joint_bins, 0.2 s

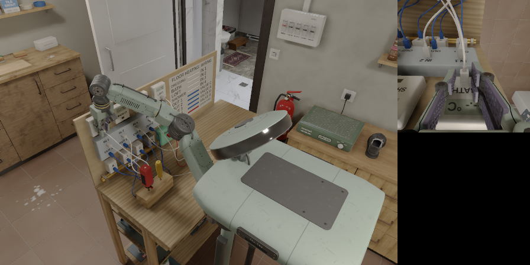R joints 26 121 -74 58 102 -108 37, 822 84 1152, 23 1 -97, -2 100 0, 27. Torso joints 593. Base. Camera -141 588 1919, 50 -61 -62, -77 -63 1

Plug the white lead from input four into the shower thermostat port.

130 131 131 128 130 125 129 58 128 128 128 128
